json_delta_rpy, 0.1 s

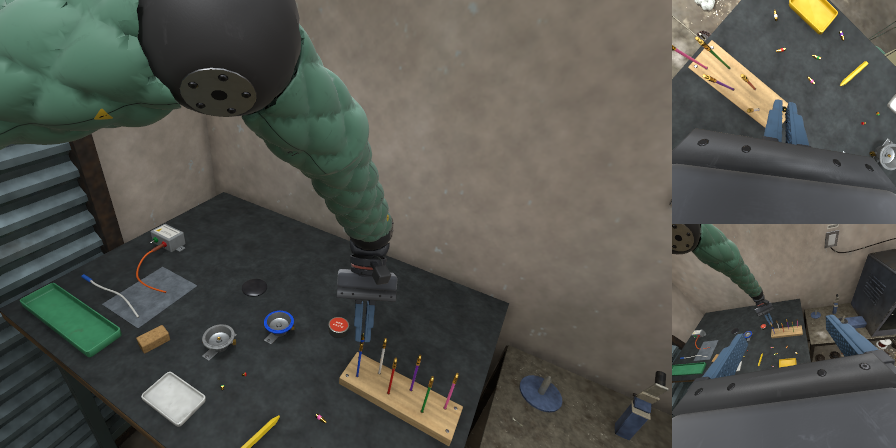R 635 -121 560, 53 78 -34, 84 -55 5, 110. L 788 343 146, -7 -50 -87, -99 16 -1, 7. Camera 648 -154 727, 12 83 -54, 99 -11 6

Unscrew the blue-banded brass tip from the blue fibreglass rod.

{"left": {"position": {"x": -0.3, "y": 0.1, "z": 0.0}, "rotation": {"roll": 0.0, "pitch": 0.0, "yaw": 12.7}, "grip": 0.00}}
